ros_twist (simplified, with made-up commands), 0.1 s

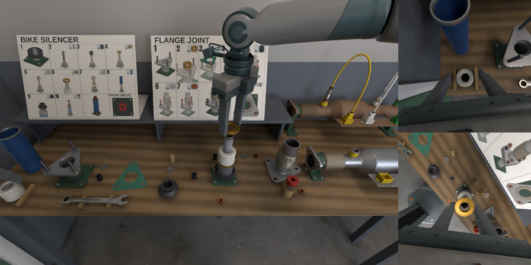R 596 -91 242, 0 -1 -100, 70 -71 0, 55. L 523 627 79, 41 3 -91, 9 -100 0, 80. Base. Head 0 40. Camera 140 2 595, 77 0 -64, 0 -100 0

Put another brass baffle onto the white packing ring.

right_twist: {linear: {x: -0.010, y: 0.001, z: -0.070}, angular: {x: 0.00, y: 0.00, z: 0.00}}
right_gripper: {position: 0.046}
left_twist: {linear: {x: -0.001, y: 0.002, z: -0.052}, angular: {x: 0.00, y: 0.00, z: 0.00}}
left_gripper: {position: 0.080}
cmd_vel: {linear: {x: 0.000, y: 0.000}, angular: {z: 0.00}}
head: {pan: 0.00, tilt: 0.00}
